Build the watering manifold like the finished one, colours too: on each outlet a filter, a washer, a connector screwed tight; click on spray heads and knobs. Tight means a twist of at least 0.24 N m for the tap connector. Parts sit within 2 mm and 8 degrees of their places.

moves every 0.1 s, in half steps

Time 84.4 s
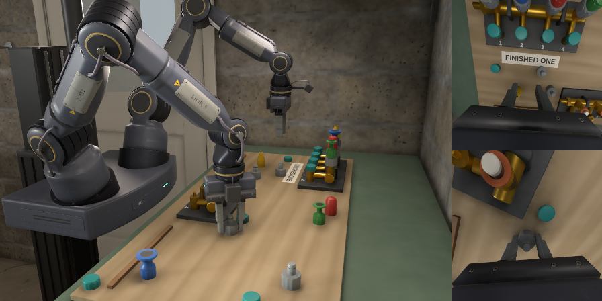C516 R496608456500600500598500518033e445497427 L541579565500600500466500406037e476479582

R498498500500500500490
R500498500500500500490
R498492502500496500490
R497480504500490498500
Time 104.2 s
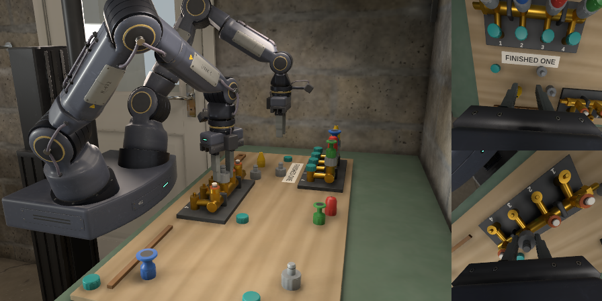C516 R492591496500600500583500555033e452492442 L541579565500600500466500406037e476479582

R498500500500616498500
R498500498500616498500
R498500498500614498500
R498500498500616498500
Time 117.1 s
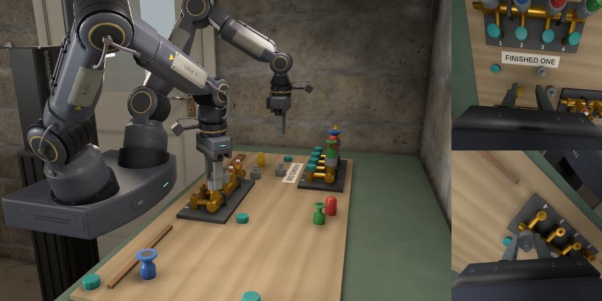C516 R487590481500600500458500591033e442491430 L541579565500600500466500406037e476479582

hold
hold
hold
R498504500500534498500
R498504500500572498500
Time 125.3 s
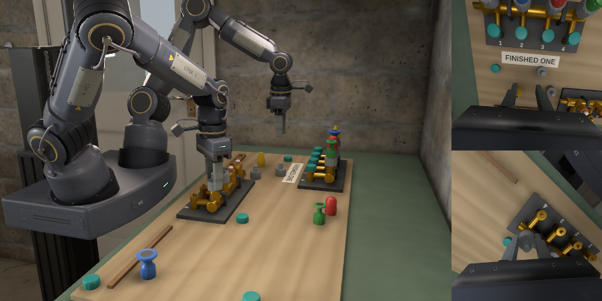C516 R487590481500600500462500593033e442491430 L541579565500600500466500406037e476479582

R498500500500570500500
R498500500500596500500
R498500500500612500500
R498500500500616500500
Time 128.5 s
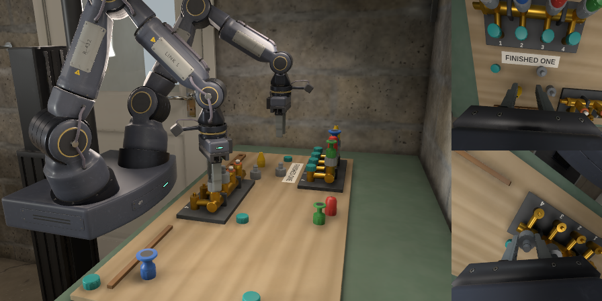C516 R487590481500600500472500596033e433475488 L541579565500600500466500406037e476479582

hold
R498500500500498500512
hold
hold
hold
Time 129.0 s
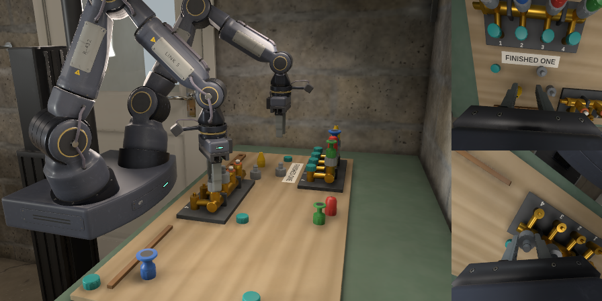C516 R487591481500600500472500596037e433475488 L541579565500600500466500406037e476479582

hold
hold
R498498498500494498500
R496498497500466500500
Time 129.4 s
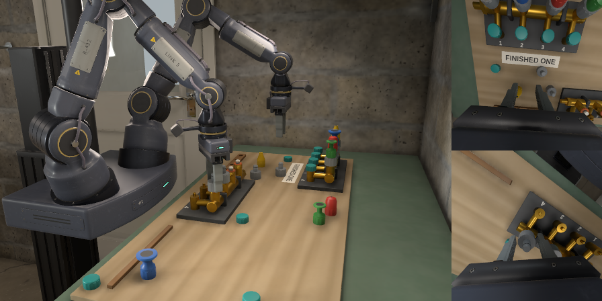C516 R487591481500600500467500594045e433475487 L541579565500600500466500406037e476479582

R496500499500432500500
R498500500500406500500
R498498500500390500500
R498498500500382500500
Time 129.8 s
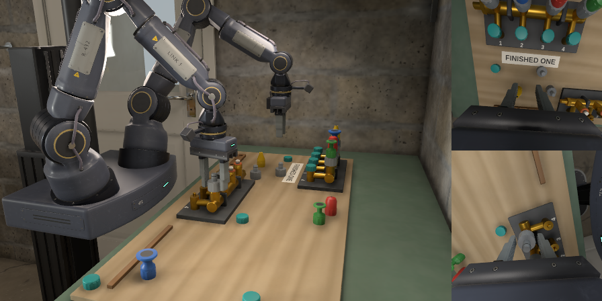C516 R487591481500600500412500547045e434474479 L541579565500600500466500406037e476479582

R498498498500384500500
R498498498500382500500
R498498500500382500500
R496498499500380500500
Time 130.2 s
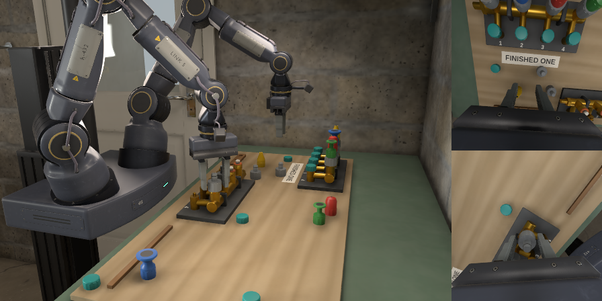C516 R487590481500600500407500462045e435474469 L541579565500600500466500406037e476479582

R496500499500382500500
R498500500500380500500
R498500500500382500500
R498498500500382500500
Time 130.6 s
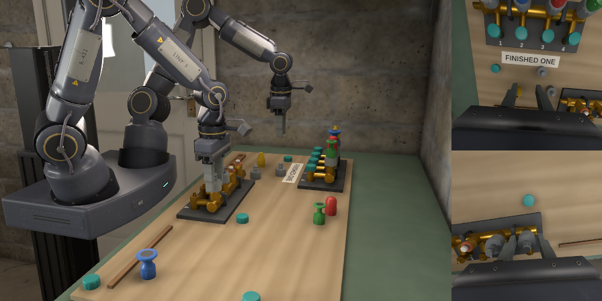C516 R487591481500600500472500404045e436476461 L541579565500600500466500406037e476479582

R498498500500380500500
R498500500500382500500
R498500500500382500500
R496500499500384500500
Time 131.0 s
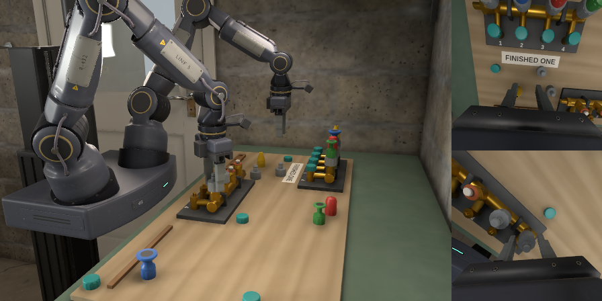C516 R487591481500600500557500418045e437478453 L541579565500600500466500406037e476479582

R496498499500382500500
R498498500500382500500
R498500500498382500500
R498500500498380500500
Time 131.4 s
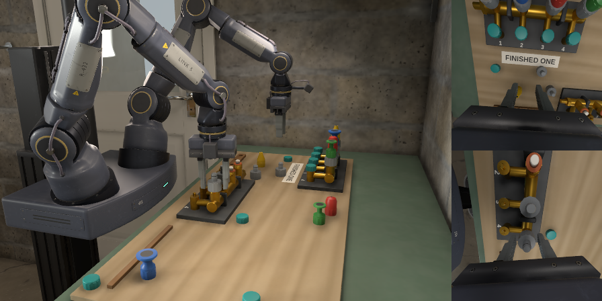C516 R487591481500600500600500494045e438481446 L541579565500600500466500406037e476479582

R498498500500384500500
R498498500500382500500
R498500500500380500500
R498500500500382500500
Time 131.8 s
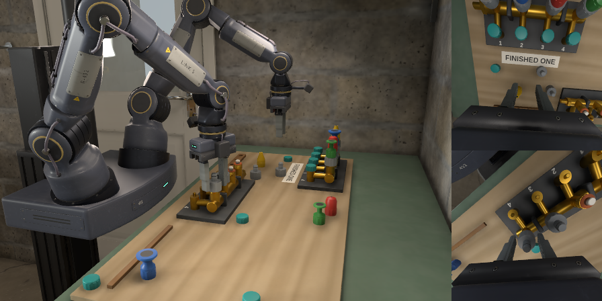C516 R487591481500600500568500573045e440485439 L541579565500600500466500406037e476479582

R498500500500380500500
R498500500500382500500
R498500500500384500500
R498498500500394500500
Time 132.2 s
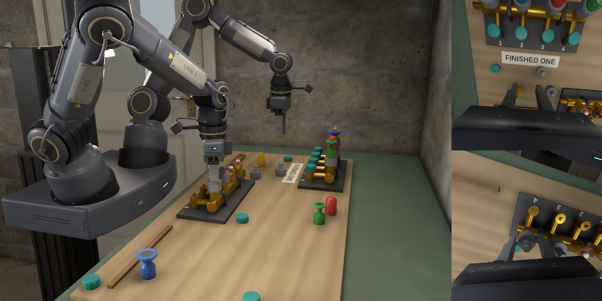C516 R487591481500600500487500599045e442489433 L541579565500600500466500406037e476479582

R496498499500414500460
R498498500500452500460
R498500500500482500460
hold
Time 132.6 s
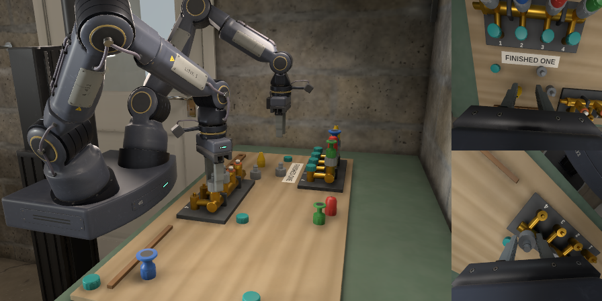C516 R487591481500600500458500591034e443492430 L541579565500600500466500406037e476479582

R498500500500500500461
hold
R498498500500506500500
R498500500500536500500
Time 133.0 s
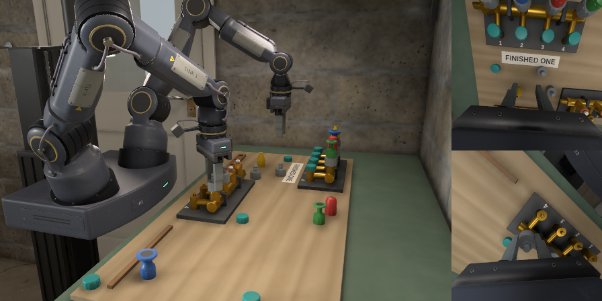C516 R487591481500600500462500593033e443492430 L541579565500600500466500406037e476479582

R498500500500568500500
R498500500500594500500
R498500500500610500500
R498500500500614500500
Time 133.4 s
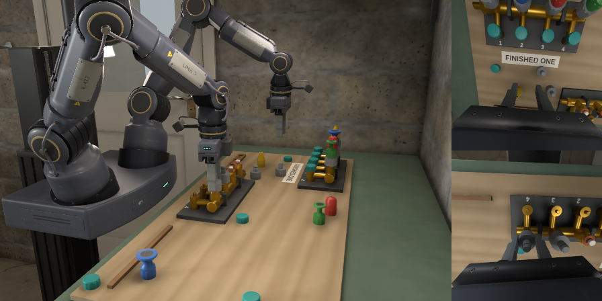C516 R487591481500600500534500594033e441488435 L541579565500600500466500406037e476479582

R498500500500618500500
R498500500500616500500
R498500500500618500500
R498500500500618500500
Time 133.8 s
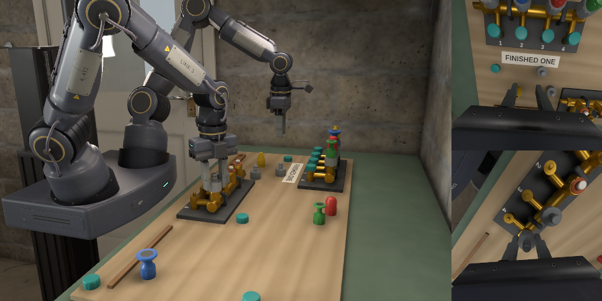C516 R487591481500600500594500535033e440483441 L541579565500600500466500406037e476479582

R498500500500616500500
R498500500500618500500
R498500500500618500500
R498500500500616500500
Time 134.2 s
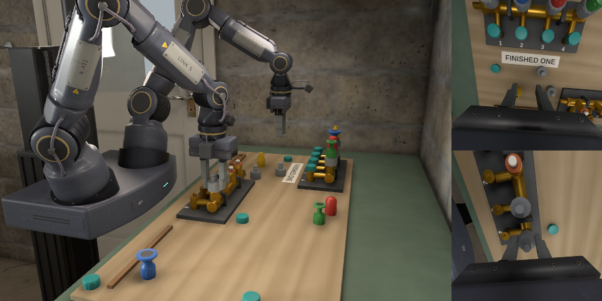C516 R487591481500600500587500451033e438480448 L541579565500600500466500406037e476479582

R498500500500616500500
R498500500500618498500
R498500500500620498500
R498500500500620500500
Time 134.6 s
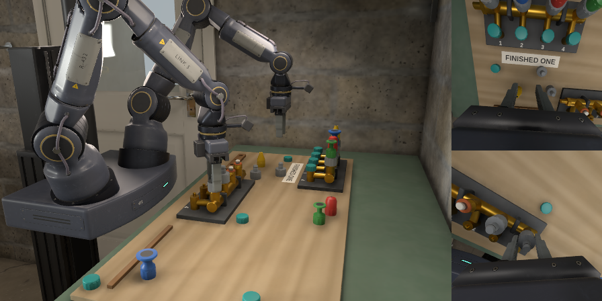C516 R487591481500600500517500401033e437477455 L541579565500600500466500406037e476479582

R498500500500616500500
R498500500500616500500
R498500500500614500500
R498500500500616498500
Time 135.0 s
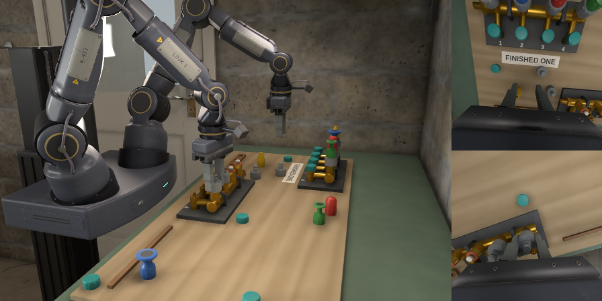C516 R487591481500600500435500424033e436475463 L541579565500600500466500406037e476479582

R498500500500616498500
R498500500500618500500e496496534
R498500500500616500500
R498500500500616498500
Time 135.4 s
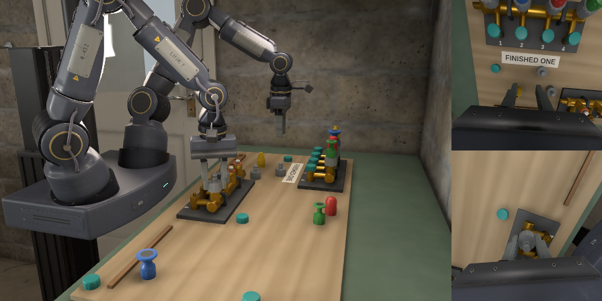C516 R487591481500600500400500503033e435475471 L541579565500600500466500406037e476479582

R498500500500612498500
R498500500500600500500
R498500500500586500500
R498500500500574498500
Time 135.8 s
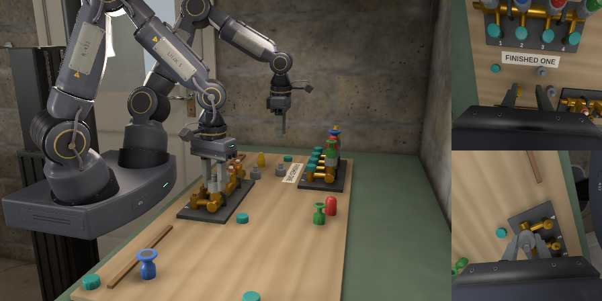C516 R487591481500600500426500568033e434475480 L541579565500600500466500406037e476479582

R498500500500562500500
R498500500500550500500
R498500500500540500500
R496500497500526500500
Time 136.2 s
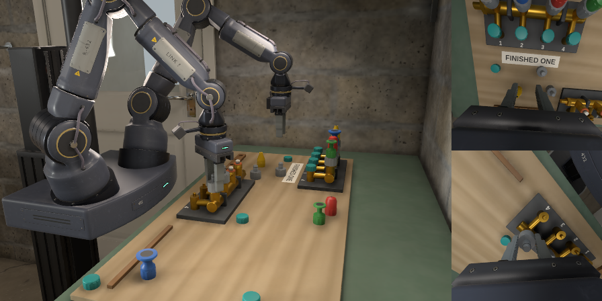C516 R487591481500600500452500588033e433475485 L541579565500600500466500406037e476479582

hold
hold
R496500499500504500513
hold
hold
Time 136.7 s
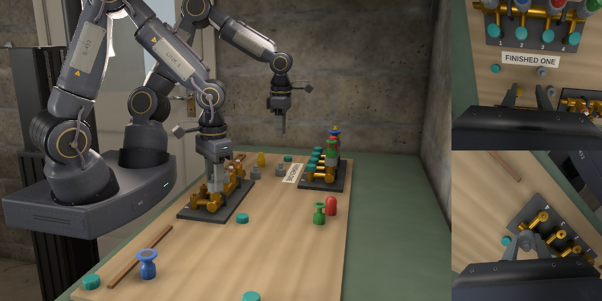C516 R487591481500600500453500588033e433475485 L541579565500600500466500406037e476479582

hold
hold
hold
R498496498
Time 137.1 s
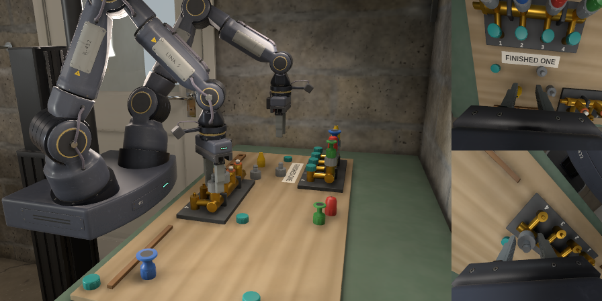C516 R487591481500600500454500589046e433475485 L541579565500600500466500406037e476479582

R498484498
R498466500
R496440497500496500500
R492422488500486500500 L496498497500498500500
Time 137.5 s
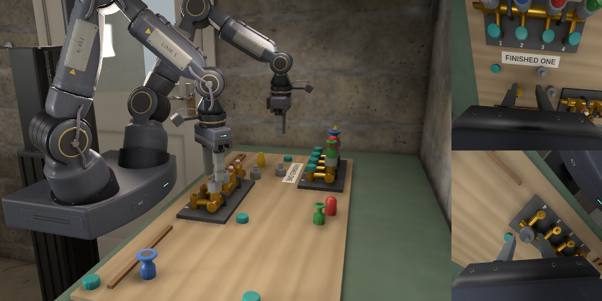C516 R487582480500600500452500588046e428473484 L541579565500600500466500406037e476479582

R478438455500454500500 L487500492500486500500
R461464420500420500500 L475504481500468500513
R452484402500406500500 L458510464500440500500
R451490402498404500500 L441516453500418500500
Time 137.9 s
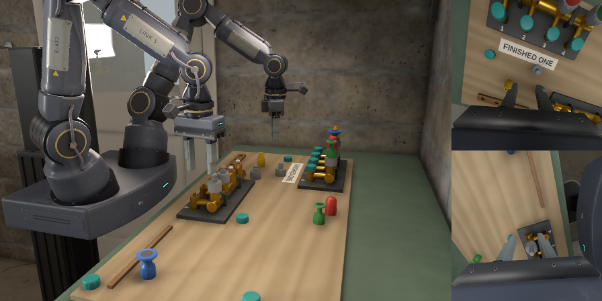C516 R479574464500600500412500547046e417469467 L535581559500600500498500400041e474478580

R452494402498402500500 L434520450500408500500
R451498400500398500500 L434524450500406500500
R451500402500400500500 L443526457500418500500
R452502404498404500500 L457524468500434500500
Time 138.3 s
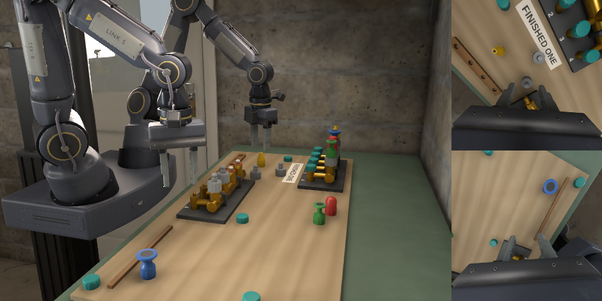C516 R468574442501600501403501475046e406470452 L522586549500600500558500419050e470475575

R451504402498400502500 L467526478500448500500
R452506404498400502500 L478524486500466500500
R457510411498406500500 L489518492498482500500
R460514420498416500500 L496514497498492500500
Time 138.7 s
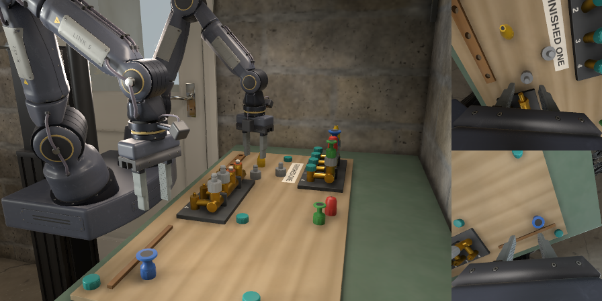C516 R458576422501600500443501418046e400471446 L518591546500600500575500434050e470475571

R470516440498436502500 L500508502
R484516467500460502500 L500504502
R494508489500482500500
R496502497
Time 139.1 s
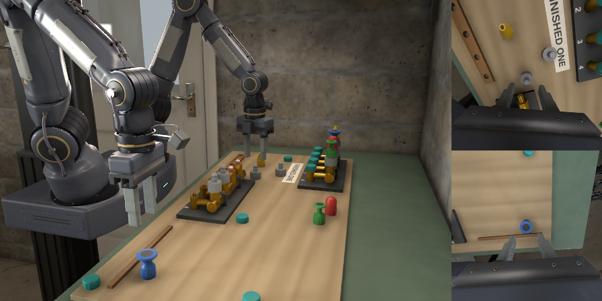C516 R455579415500600500466500406046e401471445 L518592546500600500576500435050e471475571

hold
hold
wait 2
R500498502
R499498504
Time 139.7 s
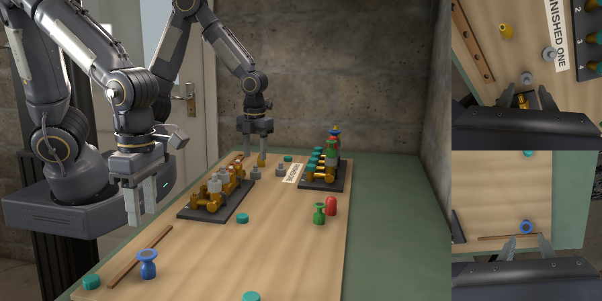C516 R455579415500600500466500406046e401471445 L518592546500600500576500434050e471475571

L500500502
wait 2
L498498502
L498504502
L500516502
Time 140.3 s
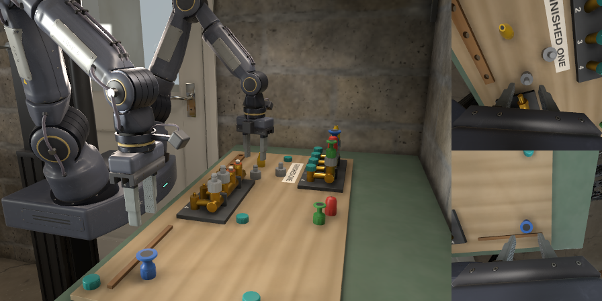C516 R455579415500600500466500406046e401471445 L518593547500600500576500434050e472476571

L499532504
L500546502
L500552502
L500548502
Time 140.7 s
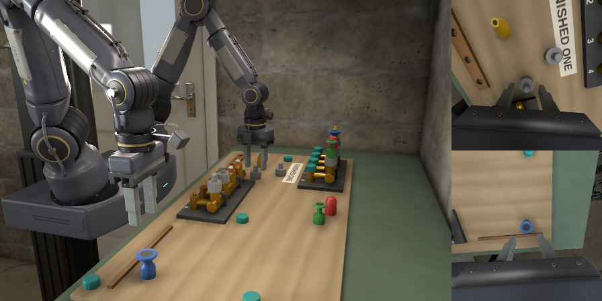C516 R455579415500600500466500406046e401471445 L519602547500600500576500434050e478479567

L498536502
L498518500
L500508500
hold
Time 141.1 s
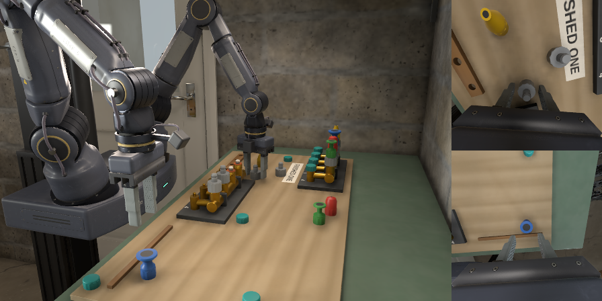C516 R455579415500600500466500406046e401471445 L519607547500600500576500434050e482482564

hold
L498498502
hold
L498498502500500500460
L498498502500500500460
L498498500500500500460
hold
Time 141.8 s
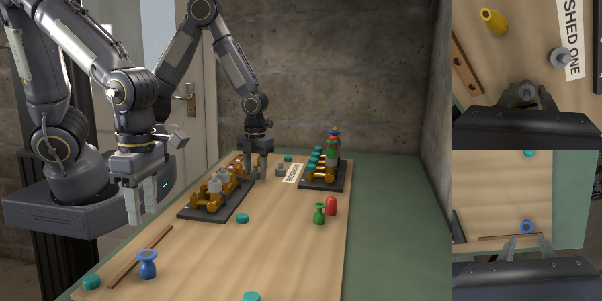C516 R455579415500600500466500406046e401471445 L519607547500600500576500434042e482482564

hold
L500500502500500500466
hold
hold
L498492502500498500500
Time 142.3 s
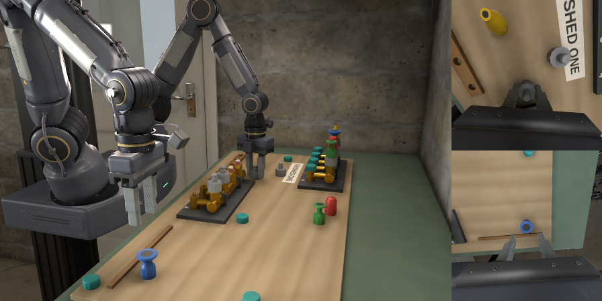C516 R455579415500600500466500406046e401471445 L519607547500600500576500435033e482482564

L498478502500494500500
L495454495500484500500e467478514
L489426484500468500500e446468517
L480414466500450500500e433464508
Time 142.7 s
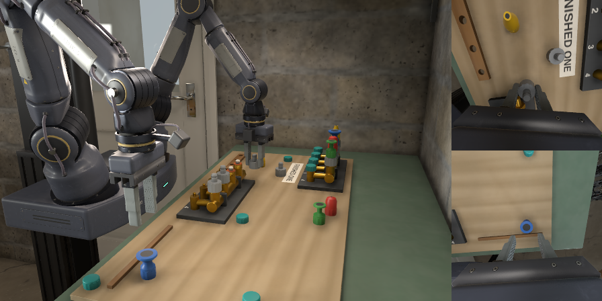C516 R455579415500600500466500406046e401471445 L517595544500600500586500449033e475477567

L468416450500436500500e433468500
L459428434500426500500
L453442421500418500500
L451460420500420500500
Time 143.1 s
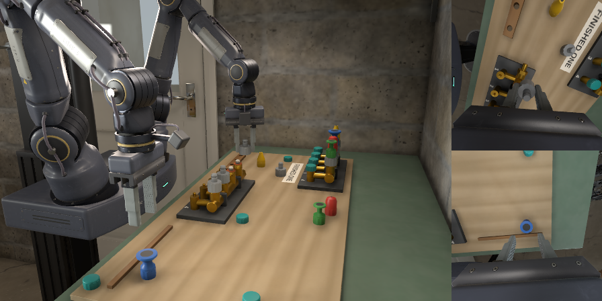C516 R455579415500600500466500406046e401471445 L508581529501600500600499503033e461471565

L453476422500424500500
L455490431500430502500
L464500441500440502500
L473508459498456500500e482502454
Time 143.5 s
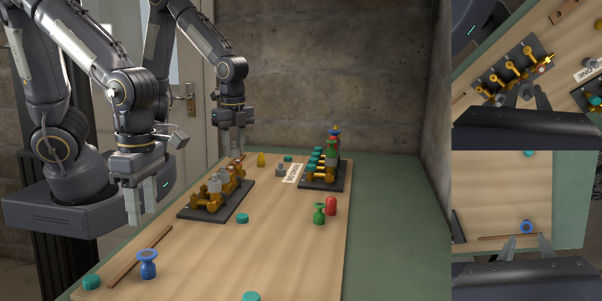C516 R455579415500600500466500406046e401471445 L500579515500600500587500549033e456470556

R500498502 L482514474498472500500e479502456
L488516486498484500500e487504461
L497516495500492500500e493504470
L500510502e497504481
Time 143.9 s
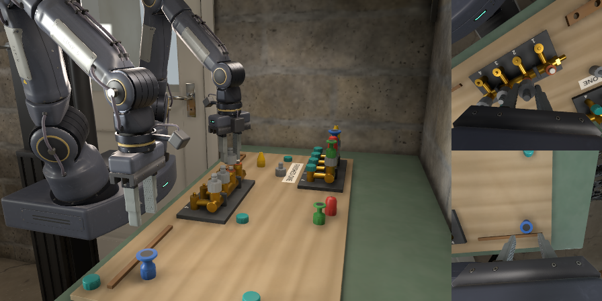C516 R455579415500600500466500406046e402471445 L498583512500600500581500559033e453471548

L500506502e496502487
Le496502491
hold
hold
hold
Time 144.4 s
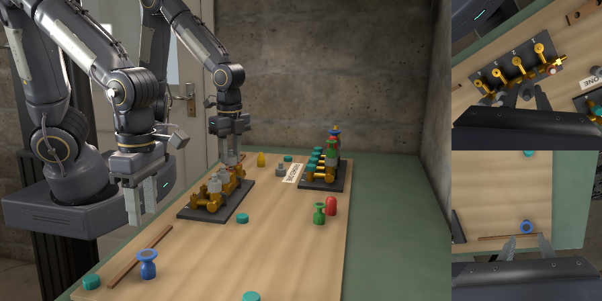C516 R455579415500600500466500406046e401471445 L498583512500600500581500559033e452471546

L499508504
L497518504e504504480
L498524502e501508472
L498524502e503508474
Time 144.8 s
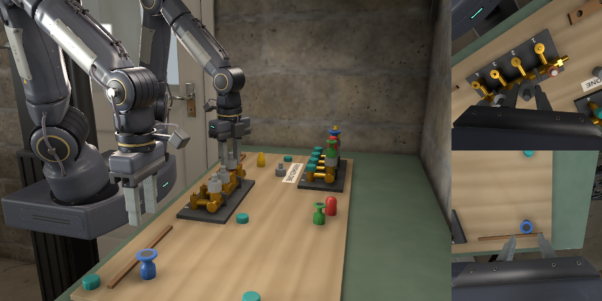C516 R455579415500600500466500406046e402471445 L498587512500600500581500559033e452472542

L499520504
L500510502
L500506502
hold
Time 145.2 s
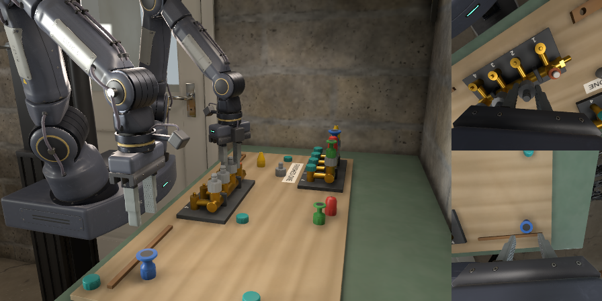C516 R455579415500600500466500406046e402471445 L498589512500600500581500559033e453473540

hold
L500506502500534500500
L500506502500572500500
L500506502498598500500
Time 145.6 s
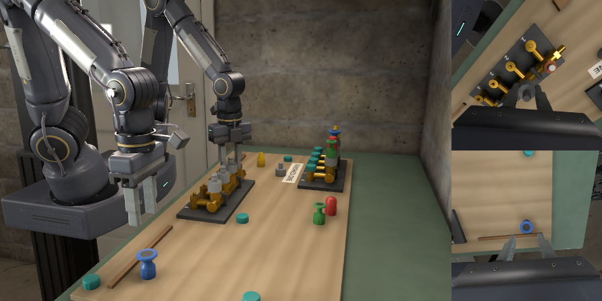C516 R455579415500600500466500406046e402471445 L498589512500600500596500527033e455473543

L500506502498612500500
L500506502500618500500
L500506502500622500500
L500506502498620500500
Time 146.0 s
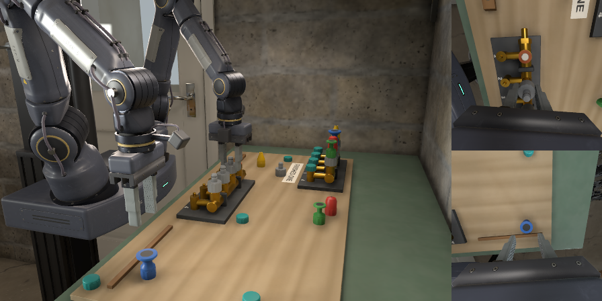C516 R455579415500600500466500406046e402471445 L498589512500600500583500444033e461473550

L498506502500622500500
L498504502500622500500
L498504502500622500500
L498504502500620500500
